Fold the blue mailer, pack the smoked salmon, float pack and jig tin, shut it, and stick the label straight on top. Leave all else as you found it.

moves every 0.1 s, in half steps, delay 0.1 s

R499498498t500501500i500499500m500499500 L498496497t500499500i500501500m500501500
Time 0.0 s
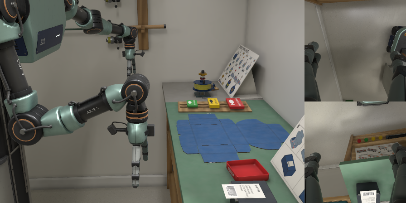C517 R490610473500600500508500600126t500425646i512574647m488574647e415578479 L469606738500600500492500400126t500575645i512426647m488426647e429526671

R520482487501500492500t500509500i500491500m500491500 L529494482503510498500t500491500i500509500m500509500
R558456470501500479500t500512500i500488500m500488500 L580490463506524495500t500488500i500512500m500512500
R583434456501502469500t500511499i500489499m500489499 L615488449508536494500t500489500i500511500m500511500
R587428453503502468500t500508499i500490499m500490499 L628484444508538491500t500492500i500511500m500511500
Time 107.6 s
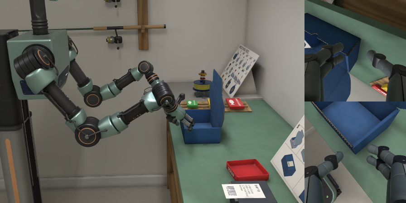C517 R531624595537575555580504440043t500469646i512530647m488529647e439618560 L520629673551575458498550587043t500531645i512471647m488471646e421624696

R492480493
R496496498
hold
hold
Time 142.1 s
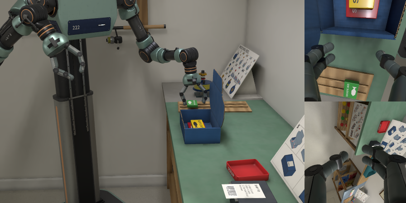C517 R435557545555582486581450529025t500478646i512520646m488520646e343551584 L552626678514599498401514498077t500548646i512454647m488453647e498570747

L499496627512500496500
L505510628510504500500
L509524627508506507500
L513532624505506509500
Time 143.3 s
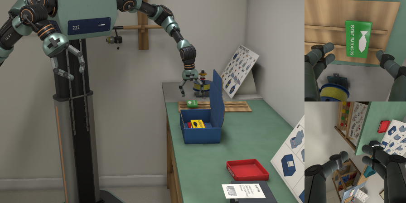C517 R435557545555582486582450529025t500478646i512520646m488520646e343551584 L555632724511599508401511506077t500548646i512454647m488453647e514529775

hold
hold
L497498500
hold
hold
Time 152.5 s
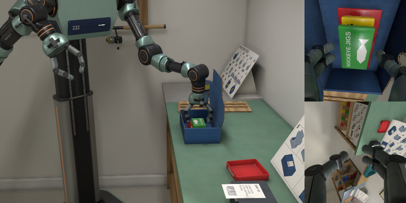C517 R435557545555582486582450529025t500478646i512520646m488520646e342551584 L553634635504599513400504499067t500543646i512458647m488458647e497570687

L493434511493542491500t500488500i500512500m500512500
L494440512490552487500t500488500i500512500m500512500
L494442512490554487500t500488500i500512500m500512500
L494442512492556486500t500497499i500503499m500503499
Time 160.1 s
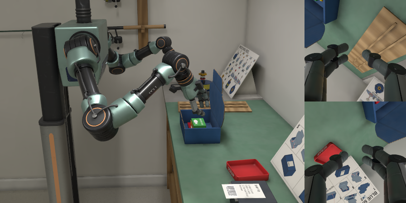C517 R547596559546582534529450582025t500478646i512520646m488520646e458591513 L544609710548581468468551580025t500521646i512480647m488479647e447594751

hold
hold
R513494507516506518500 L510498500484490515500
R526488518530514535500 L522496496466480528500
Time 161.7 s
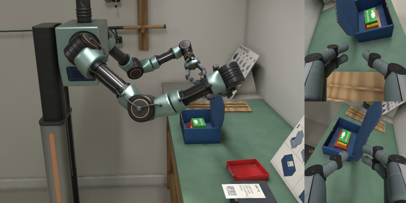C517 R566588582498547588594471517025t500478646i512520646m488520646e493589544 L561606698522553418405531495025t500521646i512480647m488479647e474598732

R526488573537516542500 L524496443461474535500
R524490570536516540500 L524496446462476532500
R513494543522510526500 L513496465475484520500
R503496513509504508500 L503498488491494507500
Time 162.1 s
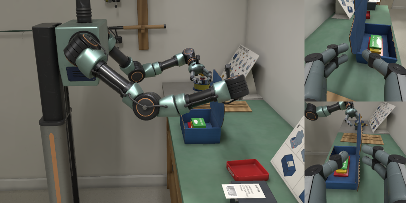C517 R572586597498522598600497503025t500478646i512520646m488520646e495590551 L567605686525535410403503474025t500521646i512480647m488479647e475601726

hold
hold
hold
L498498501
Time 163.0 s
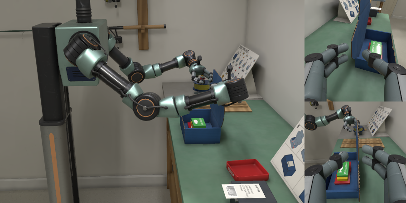C517 R572586598499520598600499502025t500478646i512520646m488520646e495590551 L567605686526534409404501473025t500521646i512480647m488479647e475602726

R500508546 L512514453502498499500
R500510556499500498500 L516516442
R499508551 L515514448
R497504532 L508508468
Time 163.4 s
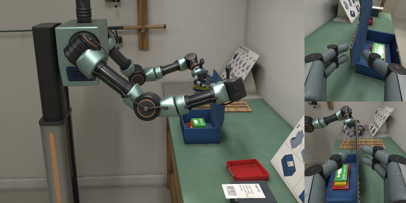C517 R572588608499521598600498502025t500478646i512520646m488520646e495593558 L571609675527534410404501472025t500521646i512480647m488479647e477604718

hold
hold
L497496500
R497498500
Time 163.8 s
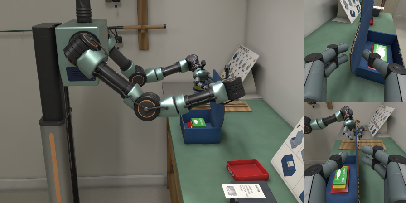C517 R572588610499521598600498502025t500478646i512520646m488520646e495593559 L571609674527534410404502472025t500521646i512480647m488479647e477604716

hold
hold
L499498498499500498500
hold
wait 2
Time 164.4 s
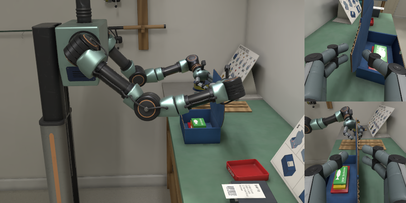C517 R572588610499521598600498502025t500478646i512520646m488520646e495593559 L571609674527534410404502472025t500521646i512480647m488479647e477604716

Rt500506500i500496500m500496500 Lt500495500i500506500m500505500
hold
Rt500506500i500495500m500496500 Lt500495500i500506500m500505500
Rt500506500i500495500m500496500 Lt500495500i500506500m500505500
Rt500506500i500496500m500496500 Lt500495500i500506500m500505500
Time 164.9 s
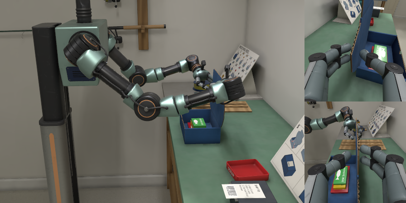C517 R572588610499521598600498502013t500486646i512515646m488516646e495593559 L571609674527534410404502472012t500515646i512487647m488485647e477604716

Rt500506500i500495500m500496500 Lt500495500i500506500m500505500
Rt500506500i500495500m500496500 Lt500495500i500506500m500505500
Rt500505500i500495500m500496500 Lt500495500i500506500m500505500
Ri500495500m500496500 Lt500495500i500504499m500505500
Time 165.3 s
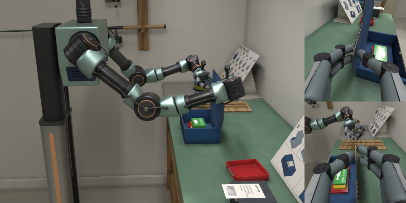C517 R572588610499521598600498502001t500492646i512511647m488511646e495593559 L571609674527534410404502472001t500510646i512493648m488490647e477604716

Rt500501499i500500499m500496500 Lt500499500m500503500
Rt500502499i500498499m500499500 Lt500492496i500508496m500506497
Rt500510496i500493497m500495498 Lt500485492i500513494m500511494
Rt500517492i500488495m500490495 Lt500480489i500517492m500514493
Rt500520489i500484493m500486493 Lt500482490i500516492m500514493
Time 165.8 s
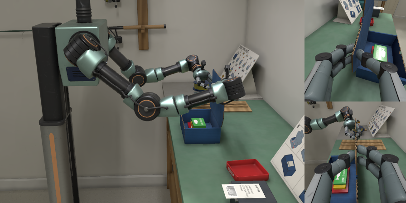C517 R572588610499521598600498502000t500495645i512509646m488509646e495593559 L571609674527534410404502472000t500508645i512494647m488492646e477604716

Lt500482490i500516492
hold
hold
hold
L496496501
hold
L497496502
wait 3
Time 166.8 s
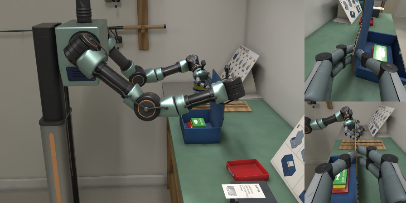C517 R572588610499521598600498502000t500495645i512509646m488509646e495593559 L571609674527534410404502472000t500508645i512494647m488492646e477604716

R492498499500500477500
R486500498500500457500
R485500497501500446500
R485500497501500446500 L496496501
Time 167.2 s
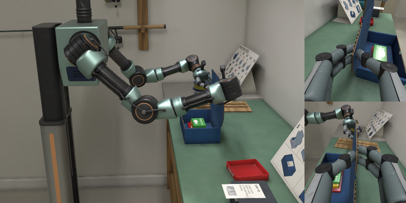C517 R571588610504520598597474502000t500495645i512511647m488508646e491597558 L571609674527534410404502472000t500508645i512494647m488492646e477604716

R486502498502500443500i500482492m500488494
R486504498500500444500
R486504498501500446500t500518490i500480491m500490495 L498498501
R486504498501500446500
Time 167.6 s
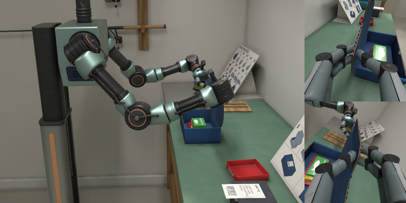C517 R568589610512517598579439501000t500494645i512513648m488506645e485603556 L571609674527534410404502472000t500508645i512495647m488492646e477604716

R486506498500500444500
R488506497500498444500i500480491m500492496
R488508497500498444500 Li500514493m500516492
R486508498502500443500
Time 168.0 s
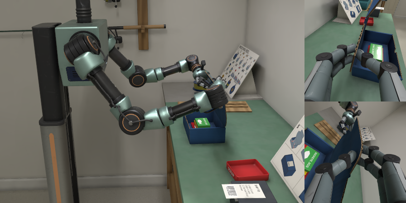C517 R566591609516511598550413501000t500495645i512514648m488506645e480606555 L571609674527534410404502472000t500508645i512495646m488491647e477604716

R486510498502500443500
R489512499502500443500
R489514499500500444500
R492514499500500444500i500478491m500493497
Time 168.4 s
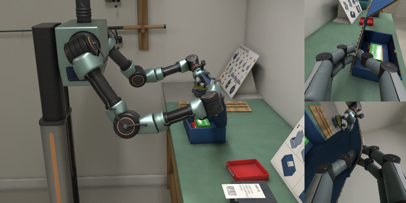C517 R564594609519502598512401500000t500495645i512514648m488506645e475610555 L571609674527534410404502472000t500508645i512495646m488491646e477604716

R492514499500500444500
R494516499500500442500
R494516499500500442500i500477490
R497516500500500442500
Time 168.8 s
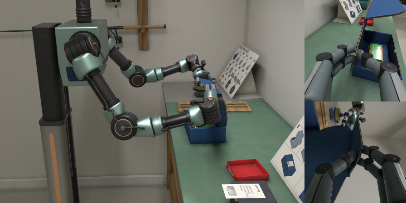C517 R563597609518494598473404499000t500494645i512514648m488506645e473611555 L571609674527534410404502472000t500508645i512495646m488491646e477604716

R499514498500500444500
R502514499500500444500
R503514500502500443500
R503512500501502446500
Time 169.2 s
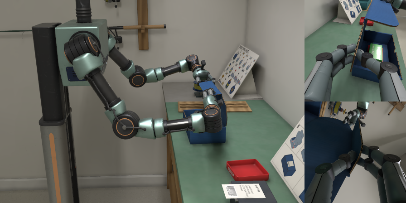C517 R564601609514487598438422498000t500494645i512514648m488506645e476610557 L571609674527534410404502472000t500508645i512495646m488491646e477604716

R502506499499502466500i500476489
hold
R496498498499500496500
R496496498
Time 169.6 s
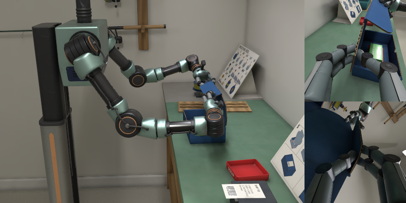C517 R564602609512485598427431499000t500494645i512514648m488506645e477609558 L571609674527533410404502472000t500508645i512495646m488491646e477604716

hold
R499496498500502500500t500514493i500481492m500495498
R496492498499502516500t500505498i500493498m500498499
R493488498499500534500t500499500i500501500m500501500
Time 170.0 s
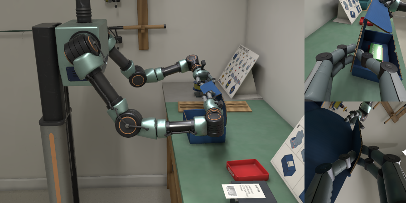C517 R564602609513486598431428499000t500494646i512514648m488506645e477609558 L571609674527534410404502472000t500508645i512495646m488492646e477604716

R493488498499500544500t500498500i500502500m500502500
R493488501499500544500t500498499i500503499m500504500 Li500513494m500516492
R493490501499500544500t500497499i500503499m500505500
R494488499499500544500t500487500i500509499m500512501
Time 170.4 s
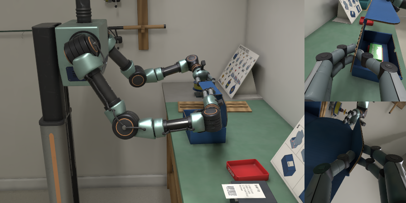C517 R563599609517492598457410500006t500491645i512519648m488509645e474611556 L571609674527534410404502472000t500508645i512495647m488491646e477604716

R496488498499502544500i500508499
R497486500500502546500i500506498
R496486501500500546500
R497486500499500544500
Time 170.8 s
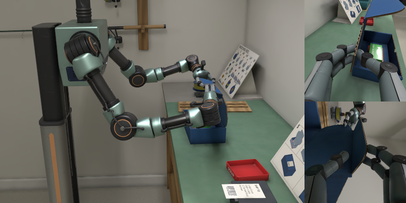C517 R563597609519498598489401500027t500479646i512527646m488519646e473611555 L571609674527534410404502472000t500508645i512495647m488492646e477604716

R499486498499500544500m500501500
R499486498500500546500i500498500
R499486498500500546500i500497501
R500488500499500544500i500497501
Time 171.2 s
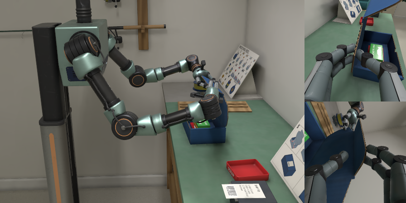C517 R564595609519505598522402501028t500479646i512526646m488520647e475610554 L571609674527534410404502472000t500508645i512495647m488492646e477604716

R503486500500500543500
R502486496499500541500i500496500
R495486471499500528500i500496500
R490488445501500514500
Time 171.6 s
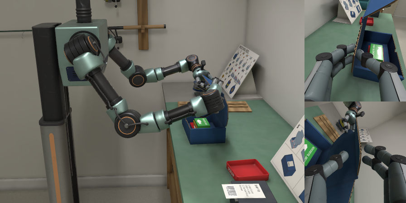C517 R564593607517511598548412502026t500479646i512523647m488520647e477608552 L571609674527533410404502472000t500508645i512495647m488492646e477604716

R486488430502500506500i500498500
R487490427501500507500
R497502431500506526500
R507516434499514544500
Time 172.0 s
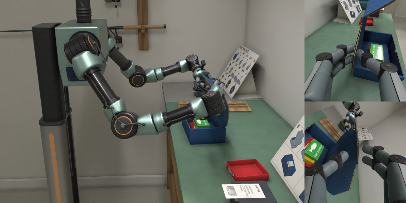C517 R563592592517512598557418500025t500479646i512521647m488520647e475604541 L571609674527534410404502472000t500508645i512495647m488492646e477604716

R511522436500516553500
R511524436500518556500
R512522443500518556500
R511522456500518556500
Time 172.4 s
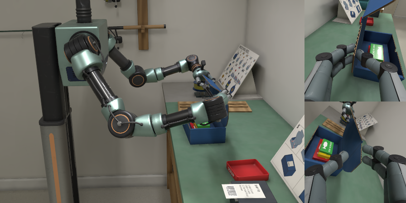C517 R566597579523520595584446491025t500479646i512521647m488520647e474601534 L571609674527534410404502472000t500508645i512495647m488492646e477604716

R511522481500516556500
R511522507499516554500
R510522520497518555500
R510520523498516552500
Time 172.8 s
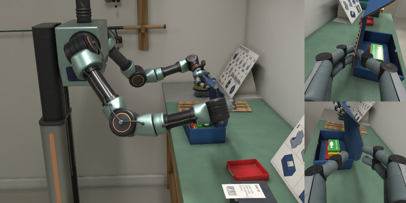C517 R568603578524530592597483480025t500479646i512521647m488520647e477600536 L571609674527534410404502472000t500508645i512495647m488492646e477604716

R505512514500510533500
R501504504500504513500
R497498500
hold
